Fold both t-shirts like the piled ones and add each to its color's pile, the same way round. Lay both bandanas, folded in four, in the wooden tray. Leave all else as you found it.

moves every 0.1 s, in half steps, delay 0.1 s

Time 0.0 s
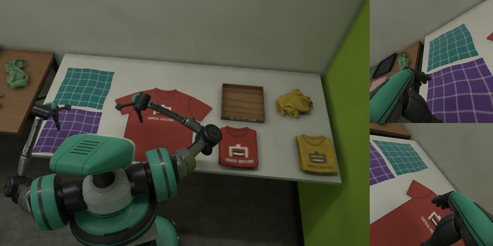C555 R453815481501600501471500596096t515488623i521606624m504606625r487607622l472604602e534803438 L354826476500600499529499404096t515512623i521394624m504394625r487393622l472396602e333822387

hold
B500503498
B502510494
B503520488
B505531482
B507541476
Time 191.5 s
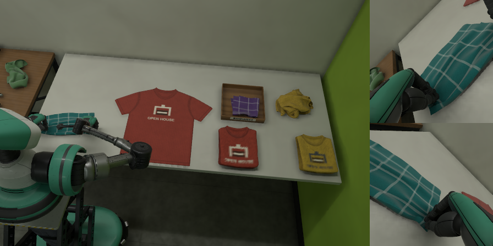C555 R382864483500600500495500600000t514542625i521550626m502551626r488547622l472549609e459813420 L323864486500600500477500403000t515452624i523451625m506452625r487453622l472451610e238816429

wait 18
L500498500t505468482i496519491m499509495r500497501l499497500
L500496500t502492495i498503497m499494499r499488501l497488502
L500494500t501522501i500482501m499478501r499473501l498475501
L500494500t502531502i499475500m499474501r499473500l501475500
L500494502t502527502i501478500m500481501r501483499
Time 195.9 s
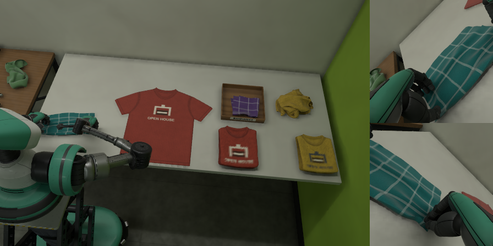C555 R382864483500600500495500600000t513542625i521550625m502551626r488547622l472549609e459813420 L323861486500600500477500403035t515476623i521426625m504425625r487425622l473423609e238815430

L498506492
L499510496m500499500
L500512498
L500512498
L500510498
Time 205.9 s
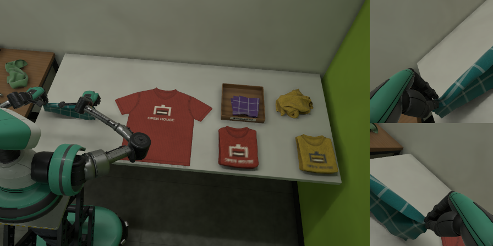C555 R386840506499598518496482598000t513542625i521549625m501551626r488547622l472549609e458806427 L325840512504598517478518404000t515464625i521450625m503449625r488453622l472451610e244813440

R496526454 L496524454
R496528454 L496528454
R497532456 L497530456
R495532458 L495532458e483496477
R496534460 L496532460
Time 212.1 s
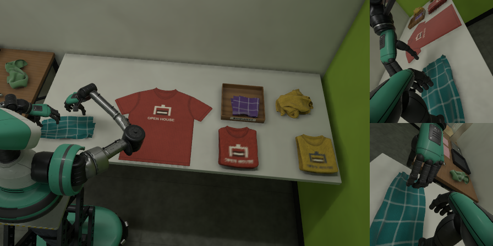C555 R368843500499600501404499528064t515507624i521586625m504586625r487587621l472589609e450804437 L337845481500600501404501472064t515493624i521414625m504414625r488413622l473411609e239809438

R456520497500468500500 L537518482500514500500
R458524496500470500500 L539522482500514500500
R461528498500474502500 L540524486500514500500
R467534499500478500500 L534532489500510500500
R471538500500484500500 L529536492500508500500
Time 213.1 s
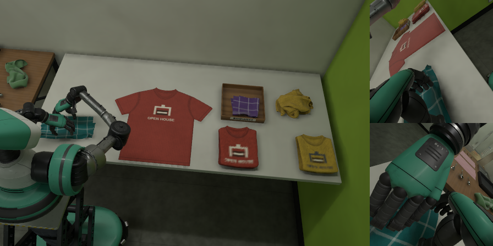C555 R352858499499600500400499491064t515507624i521586625m504586625r487587621l472589609e433810445 L352858475502600500401502490064t515493624i521414625m504414625r488413622l473411609e250818443

hold
L500500500
R500500500
hold
R500504500 L500502500
R500506500 L500506500
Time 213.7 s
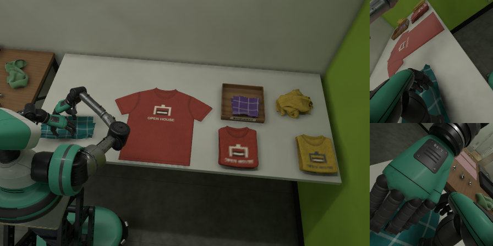C555 R351859499499600500400499490064t515507624i521586625m504586625r487587621l472589609e433811445 L353859475501600500401501490064t515493624i521414625m504414625r488413622l473411609e251818443

R500510500 L500512500
R500514500 L500514500
R500516500 L500516500
R500516500 L500516500
R500514500 L500514498
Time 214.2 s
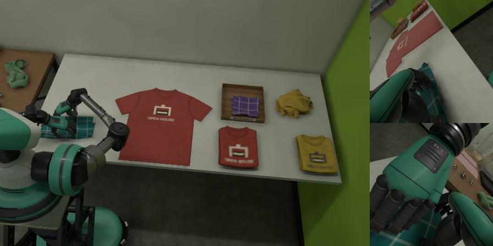C555 R351863499499600500400499490064t515507624i521586625m504586625r487587621l472589609e432812445 L353863475501600500401501490064t515493624i521414625m504414625r488413622l473411609e251819442

R500514498 L500512498
R500510498 L500508500
R500506500 L500506500
R500504502 L500506500
hold
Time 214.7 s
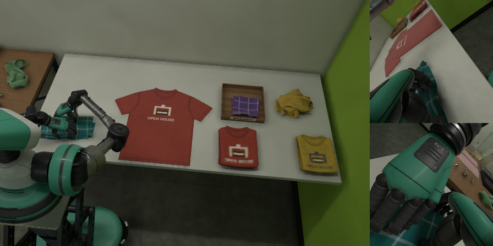C555 R351865499499600500400499490064t515507624i521586625m504586625r487587621l472589609e432813445 L353865475501600500401501490064t515493624i521414625m504414625r488413622l473411609e251820442

hold
Rt500506500i500494500m500495500r500495500l500497500 Lt500494500i500506500m500505500r500505500l500505500
hold
Ri500494500m500495500r500495500l500497500 Lt500494500i500506500m500505500r500505500l500505500
R500502500500500502500t500505500i500495500m500495500r500495500l500497500 Lt500494500i500505500m500505500r500505500l500504500
Rt500505500i500495500m500495500r500495500l500496500 Li500505500m500505500r500505500l500505500
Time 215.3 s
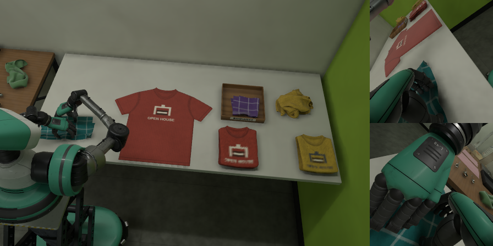C555 R351865499499600500400499490055t515510624i521580625m504581625r488581621l473585610e431813445 L353865475501600500401501490056t515490624i521420625m504419625r488419622l473417609e252820442

Rt500505500i500495500m500495500r500495500 Lt500494500i500505500m500505500r500505500l500505500
R500504500t500505500i500496500m500495500r500495500l500497500 Li500504500m500505500r500505500l500505500
Rt500505500i500496500m500495500r500495500l500497500 Lt500495500i500504500m500505500r500505500l500505500
Ri500496500m500495500r500495500l500497500 Lt501494500i500504500m500505500r500505500l500505500
Rt500505500i500496500m500495500r500495500l500497500 Li500504500m500505500r500505500l500505500
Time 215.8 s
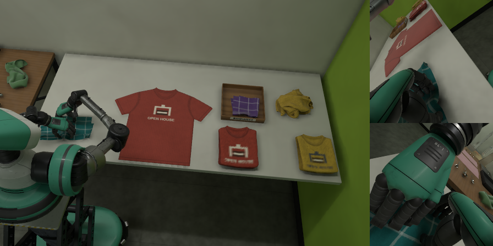C555 R351865499499600500400499490043t515515624i521572625m504573625r488573622l473579610e432813445 L353865475501600500401501490044t514486624i521427625m504427625r488427622l473425609e252820442

Ri500496500m500495500r500495500l500497500 Lt501495500i500504500m500505500r500505500l500505500
Rt500505500i500496500m500495500r500495500l500497500 Lt500495500i500504500m500505500r500505500l500505500
Rt500505500i500496500m500495500r500495500l500497500 Lt500495500i500504500m500505500r500505500l500505500
Ri500496500m500495500r500495500l500497500 Lt500495500i500504500m500505500r500505500l500505500
Rt501505500i500496500m500495500r500495500l500496500 Lt500495500i500504500m500505500r500505500l500505500
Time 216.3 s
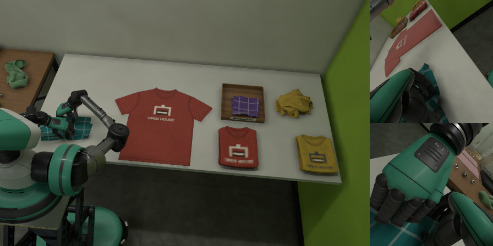C555 R351865499499600500400499490031t514520624i521566625m504565625r488565622l473574610e432813445 L353865475501600500401501490032t514481624i521433625m504435625r488435622l473433609e252820442

Rt501505500i500496500m500495500r500495500l500496500 Lt501495500i500504500m500505500r500505500l500505500
Rt500505500i500496500m500495500r500495500l500496500 Lt501495500i500504500m500505500r500505500l500505500
Rt500505500i500496500m500495500r500495500l500495500 Lt501495500i500504500m500505500r500505500l500505500
Rt500505500i500496500m500495500r500495500l500495500 Lt500495500i500504500m500505500r500506500l500505500
Rt500505500i500496500m500495500r500495500l500494500 Lt500495500i500504500m500505500r500506500l500505500
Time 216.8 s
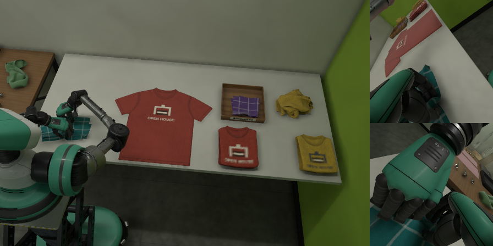C555 R351865499499600500400499490018t515525624i521560625m504557625r488557622l472568610e432813445 L353865475501600500401501490020t515476624i521440625m504442625r488443622l473441609e251820442

Rt500505500i500495500m500495500r500495500l500494500 Lt500494500i500504500m500505500r500506500l500505500
Rt500506500i500495500m500494500r500495500l500494500 Lt501494500i500504500m500505500r500506500l500505500
Rt500506500i500495500m500494500r500495500l500494500 Lt501494500i500505500m500505500r500505500l500505500
Rt500506500i500495500m500495500r500495500l500494500 Lt501494500i500505500m500505500l500504500
Rt500506500i500495500l500494500 Lt501494500i500505500m500505500
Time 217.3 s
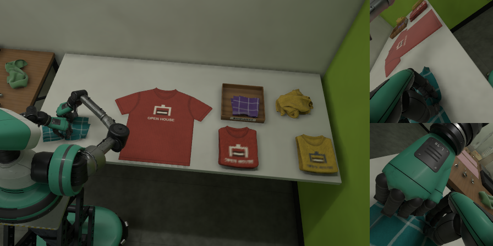C555 R351865499499600500400499490004t515532625i521553626m504549626r487549622l472558610e432813445 L353864475501600500401501490007t515470624i521446625m504449626r488452622l472449610e251820442

Rt500507500i500494499l500494499 Lt500493500i500505499
Rt501504499i500498499l501494499 Lt500493500i500505499
Rt502519494i499491497m501494497 Lt501489497i500504498m500504498
Rt504534485i498484492m501490494 Lt503474490i499512495m501508496
Rt506542478i497478489m502487492 Lt505461481i497519491m501512493
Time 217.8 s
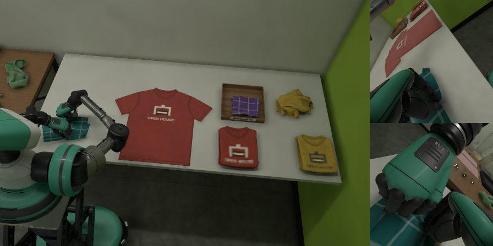C555 R351865499499600500400499490000t516536625i521548625m504548626r487547622l473550609e432813445 L353864475501600501401501490000t515466625i521453624m504452626r488453622l473451609e251820442

Rt505540478m502488493 Lt505462479i497518491m501512493
hold
Ri497478488 Li497517490
Li497518490
hold
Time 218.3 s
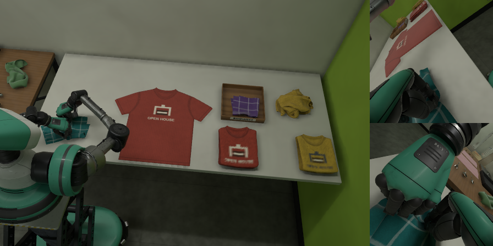C555 R351865499498600500400498490000t516539624i521548625m504547626r487547622l473549609e432813445 L353865475501600501401501490000t514461623i521455624m504452625r488453622l473451609e251820442

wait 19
R502492500e505490503 L500494500
R502476500 L500478500
R500454502 L500456502
R500438500 L500440500t506464480
R500432500 L500434498e498474519
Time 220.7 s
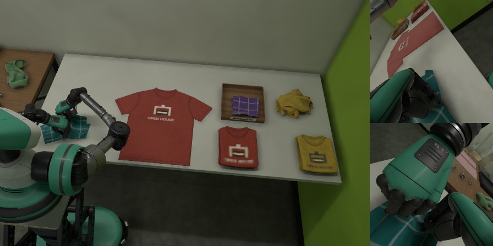C555 R351859499498600500400498490000t516540624i522549625m504547626r487547622l473549609e433811445 L353859475501600500401501490000t514460623i521455624m503452626r488453622l473451609e251819443

R500434500 L498432500500502500500
R501434506500502498500 L498434509
R503434514500504498500 L499434515500504500500
R504436518500506498500 L500436518498508502500
R505436523500508500500e495464515 L498438521498510502500
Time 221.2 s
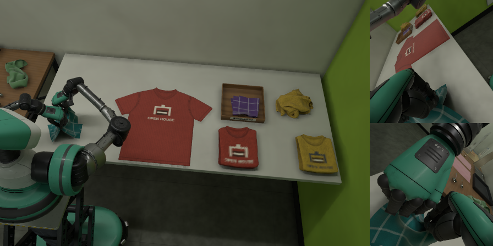C555 R352842501499600500400499492000t516540624i522549625m504547626r487547622l473549609e434805448 L353842477501600500400501492000t514460623i521455624m503451626r488453622l473451609e251813447

R506438527500508500500 L499440527500508502500
R506442529500508498500 L498442529500508502500
R507444533500510498500 L499442535500510500500
R506446538500510500500 L500444539500510500500
R507450542500510500500 L501450543500510500500
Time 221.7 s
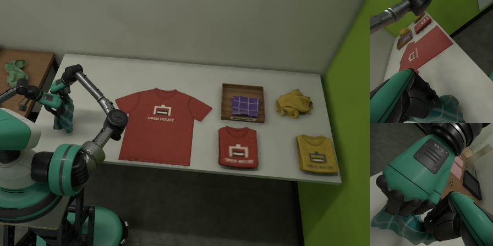C555 R353827509500600500400500500000t516540624i522549625m504547626r487547622l473549609e431796451 L352827485500600500400500500000t514460623i521455624m503451626r488453622l473451609e256807454

R507454543500510500500 L501454545500508500500
R507462543500508500500 L501462545500508500500
R506468540500508500500 L500468541500508500500
R504476530500506500500 L501476533500506500500
R503484522502504500500 L501484522502504500500
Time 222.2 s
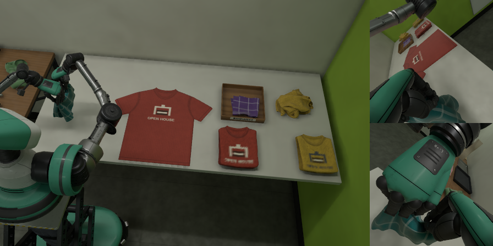C555 R355817520500600500400500508000t516540624i522549625m504547626r487547622l473549609e425789455 L352817496500600500400500508000t514460623i521455624m503451626r488453622l473451609e263802460

R500492512 L500492512
hold
hold
hold
hold
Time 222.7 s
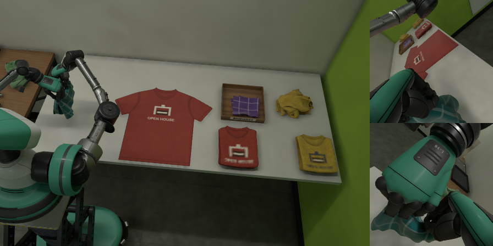C555 R355815522500600500400500509000t516540624i522549625m504547626r487547622l473549609e423788456 L352815498500600500400500509000t514460623i521455624m503451626r488453622l473451609e265800461

hold
hold
hold
hold
hold
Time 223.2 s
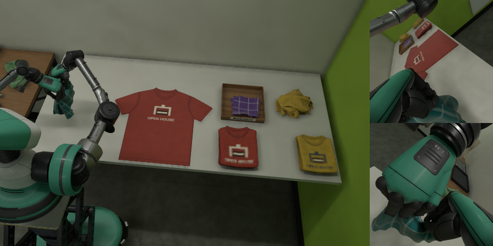C555 R355816522500600500400500509000t516540624i522549625m504547626r487547622l473549609e423788456 L352816498500600500400500509000t514460623i521455624m503451626r488453622l473451609e265801461

hold
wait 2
B500499500
B500496500
B501491500
B501485500
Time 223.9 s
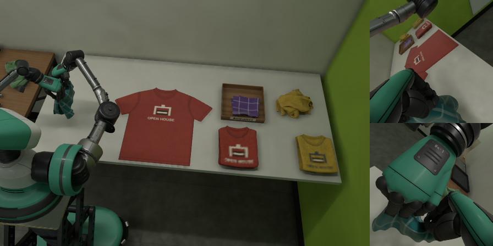C555 R356816522501600500400501509000t516540624i522549625m504547626r487547622l473549609e423788456 L353816498500600500400500509000t514460623i521455624m503451626r488453622l473451609e266801461

B501479500
B501474500
B502469500
B503465500
B503460501
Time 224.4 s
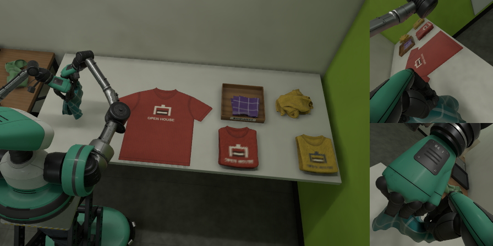C555 R369815521501600500400501509000t516540624i522549625m504547626r487547622l473549609e435788455 L366815498500600501400500509000t514460623i521455624m503451626r488453622l473451609e277801461

B503455501
B503450500
L504498497 B504446500
R504498499 B504442500
B504438501
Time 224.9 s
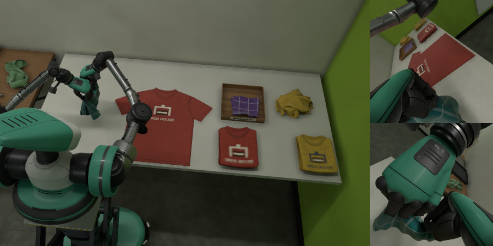C555 R393815521501600500400500509000t516540624i522549625m504547626r487547622l473549609e458788455 L390815497500600501400500509000t514460623i521455624m503451626r488453622l473451609e300801460

B504435500
B504432500
B504430500
B505428501
B505426501
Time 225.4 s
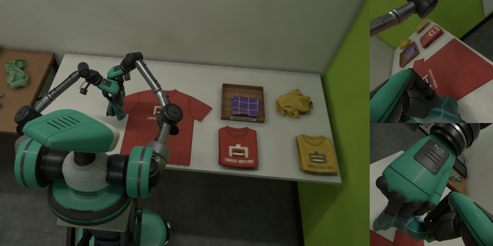C555 R427815520500600500400500509000t516540624i522549625m504547626r487547622l473549609e491788454 L424815496500600501400500509000t514459623i521455624m503451626r488453622l473451609e334801459

B505424500
B505423500
B505423500
B505422501
B505422500
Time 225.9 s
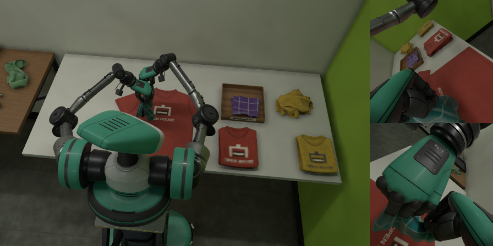C555 R466815519500600500400500509000t516540624i522549625m504547626r487547622l473549609e530788453 L463816495500600500400500509000t514459623i521455624m503451626r488453622l473451609e372801458

B505423500
B505424500
B505425501
B505427501
B504429500
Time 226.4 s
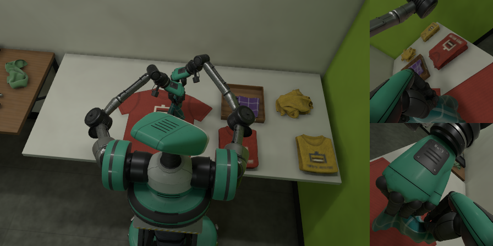C555 R505815518500600500400500508000t516540624i522549625m504547626r487547622l473549609e569788452 L502816494500600500400500508000t514459623i521455624m503451626r488453622l473451609e411801457

B504431500
B504434501
B505438501
B504441500
B504444500
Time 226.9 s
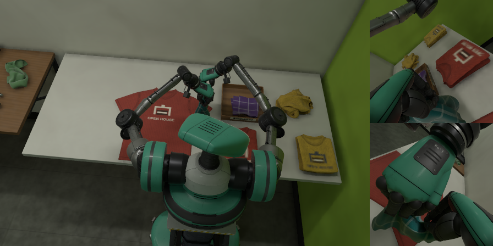C555 R538815517500600501400500508000t516540624i522549625m504547626r487547622l473549609e603788452 L536815493500600501400500508000t514459623i521455624m503451626r488453622l473451609e445801456

B503448500
B503453500
B503458500
B503462501
B502467500
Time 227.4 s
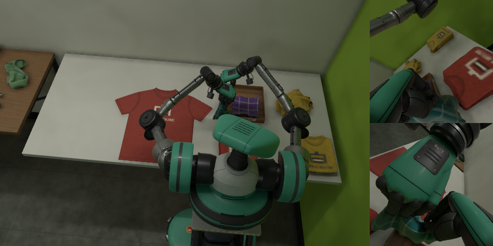C555 R563815517500600501400500508000t516540624i522549625m504547626r487547622l473549609e629788451 L560815493500600501400500508000t514459623i521455624m503451626r488453622l473451609e471801455

B501472500
B501478500
B501483500
B501488500
hold
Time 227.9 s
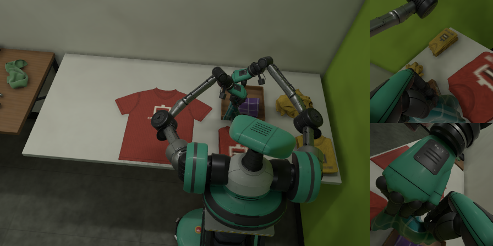C555 R575815516500600501400500508000t516540624i522549625m504547626r487547622l473549609e642788451 L572815492500600501400500508000t514459623i521455624m503451626r488453622l473451609e484801455

hold
hold
hold
hold
hold
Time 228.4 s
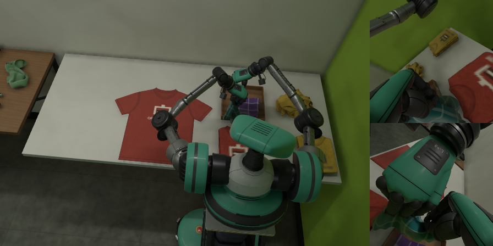C555 R575815516500600500400500508000t516540624i522549625m504547626r487547622l473549609e643788451 L572815492500600501400500508000t514459623i521455624m503451626r488453622l473451609e486801455

hold
hold
hold
hold
hold
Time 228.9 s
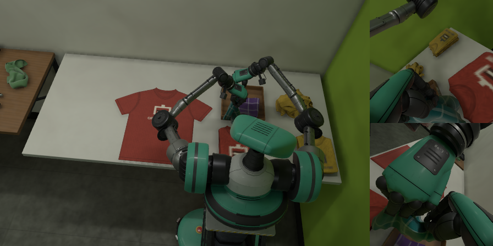C555 R575815516500600500400500508000t516540624i522549625m504547626r487547622l473549609e643788451 L573816492500600500400500508000t514459623i521455624m503451626r488453622l473451609e486801455

hold
hold
hold
hold
hold
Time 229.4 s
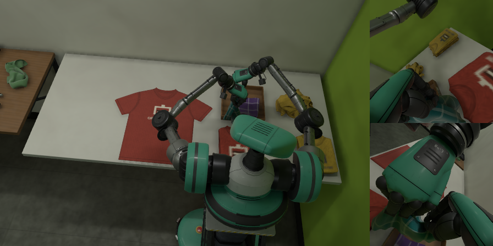C555 R575815516500600500400500508000t516540624i522549625m504547626r487547622l473549609e643788451 L573816492500600500400500508000t514459623i521455624m503451626r488453622l473451609e486801455

hold
hold
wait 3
R511500504502500500500 L511500504502500500500
R524500509504500499500 L524500509504500499500
R542500516508500500500 L540498516508500500500
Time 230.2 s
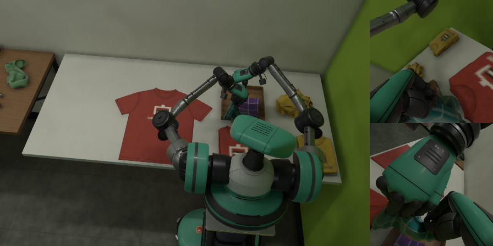C555 R577815517501600501400501508000t516540624i522549625m504547626r487547622l473549609e644788451 L574816493500600501400500508000t514459623i521455624m503451626r488453622l473451609e486801455

R551498520510500500500 L553498520510500500500
R558498523512502500500 L558498523512500500500
R556498523512502500500 L557500521512500498500
R556500523512500500500 L555498521512500498500
R556502523510500500500 L556500523512500498500
